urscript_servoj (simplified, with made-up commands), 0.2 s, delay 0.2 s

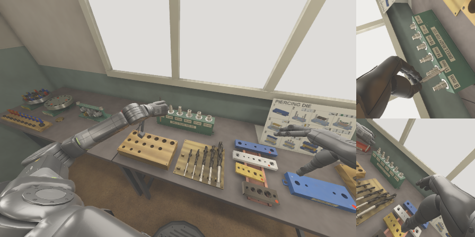R joints 90 85 -78 136 -101 42 -150, 385 -208 314, 24 29 -93, 81 46 36, 96, tips 15 -12 123, 21 106 124, 4 106 125, -13 107 122, -28 104 102. L joints 28 59 -29 117 30 -46 -38, 546 326 222, 78 46 -43, -47 88 7, 2, tips 15 -37 124, 24 -54 126, 6 -55 125, -10 -43 56, -22 -42 51. Torso joints 373. Base. Head 21 41. Camera 70 31 626, 70 28 -65, 36 -93 0
right: servoj([1.5646, 1.4785, -1.3599, 2.3695, -1.7543, 0.7345, -2.6097])
right: rq_move(0)
right: set_thumb([0.015, -0.012, 0.123])
right: set_index([0.021, 0.106, 0.124])
right: set_middle([0.004, 0.106, 0.125])
right: set_ring([-0.013, 0.107, 0.122])
right: set_little([-0.028, 0.104, 0.102])
left: servoj([0.4936, 1.0378, -0.5011, 2.0348, 0.5183, -0.8050, -0.6599])
left: rq_move(249)
left: set_thumb([0.015, -0.037, 0.124])
left: set_index([0.024, -0.054, 0.126])
left: set_middle([0.006, -0.055, 0.125])
left: set_ring([-0.010, -0.043, 0.056])
left: set_little([-0.022, -0.042, 0.051])
set_torso([0.373])
set_base([0.000, 0.000, 0.0000])
set_head([0.3735, 0.7113])

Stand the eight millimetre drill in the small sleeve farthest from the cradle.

left: servoj([0.4883, 0.9054, -0.4388, 1.8506, 0.1610, -0.6266, -0.6635])
left: rq_move(255)
left: set_thumb([0.017, -0.052, 0.119])
left: set_index([0.022, -0.045, 0.122])
left: set_middle([0.006, -0.050, 0.123])
left: set_little([-0.021, -0.041, 0.051])
set_base([0.000, 0.000, 0.0004])
set_head([0.3752, 0.7110])
